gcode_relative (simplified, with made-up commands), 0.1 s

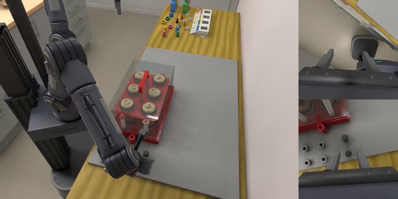R 319 -532 97, 31 40 -86, 80 -61 0, 42. L 382 332 264, 0 0 -100, 0 -100 0, 75. Base. Camera 252 -899 800, 17 67 -72, 97 -25 0

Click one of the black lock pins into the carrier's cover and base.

T1 G91 G1 X0.3 Y0.7 Z-3.8
